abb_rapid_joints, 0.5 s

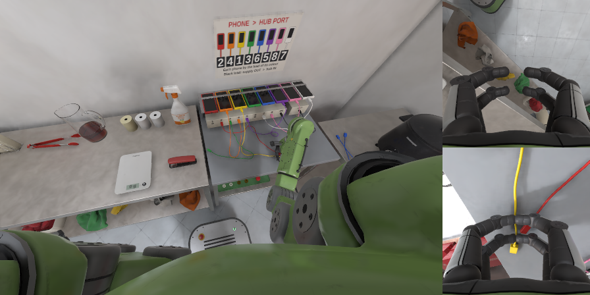R joints 33 1 22 88 122 145 104, 416 -415 12, 0 0 -100, 97 -25 0, 0, tips 18 -6 131, 18 5 131, -18 5 131, -18 -7 131. L joints 75 -31 85 57 123 144 3, 175 555 103, 0 0 -100, -71 71 0, 21, tips 18 18 131, 18 -18 130, -18 -19 130, -18 19 131. Torso joints 706. Base. Camera 99 -13 739, 52 -11 -85, -20 -98 0
T_ROB_R: MoveAbsJ [33.1,0.9,22.3,88.5,122.1,145.3,103.6], vmax, fine, tool0;
T_ROB_R: g_MoveTo 0.0;
T_ROB_R: Set_thumb [18.0,-6.3,131.5];
T_ROB_R: Set_index [18.4,4.7,131.0];
T_ROB_R: Set_middle [-18.4,5.2,131.1];
T_ROB_R: Set_ring [-18.4,-6.8,131.0];
T_ROB_L: MoveAbsJ [75.2,-31.1,85.5,56.5,123.3,143.7,3.2], vmax, fine, tool0;
T_ROB_L: g_MoveTo 20.8;
T_ROB_L: Set_thumb [18.4,18.5,130.7];
T_ROB_L: Set_index [18.4,-18.4,130.3];
T_ROB_L: Set_middle [-18.4,-18.8,130.3];
T_ROB_L: Set_ring [-18.4,18.7,130.6];
Set_torso [706.5];
Set_base [0.0,0.0,0.0];

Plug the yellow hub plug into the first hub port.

T_ROB_R: MoveAbsJ [39.4,6.4,19.7,82.2,127.0,139.0,94.7], vmax, fine, tool0;
T_ROB_R: Set_thumb [18.0,10.6,115.6];
T_ROB_R: Set_index [18.4,-20.4,107.9];
T_ROB_R: Set_middle [-18.4,-19.8,108.1];
T_ROB_R: Set_ring [-18.4,19.3,108.0];
T_ROB_L: g_MoveTo 20.4;
T_ROB_L: Set_thumb [18.4,17.7,130.1];
T_ROB_L: Set_index [18.4,-18.5,130.2];
T_ROB_L: Set_middle [-18.4,-19.1,130.2];
T_ROB_L: Set_ring [-18.4,18.6,130.6];
Set_base [0.1,0.0,0.0];
